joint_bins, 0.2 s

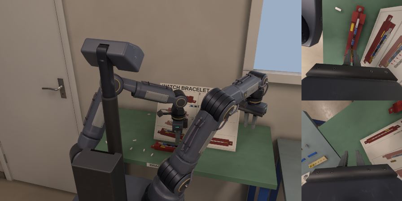R joints 32 8 7 77 -19 87 -1, 383 -473 180, 0 0 -100, 41 91 0, 23. L joints -50 46 6 82 -17 71 -19, 350 -153 70, 0 1 -100, 99 13 0, 5. Torso joints 483. Base. Camera -766 -379 887, 84 27 -47, 29 -96 -3

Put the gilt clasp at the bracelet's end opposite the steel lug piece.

128 128 128 128 128 128 128 53 125 139 133 114 126 132 116 1 128 128 128 128
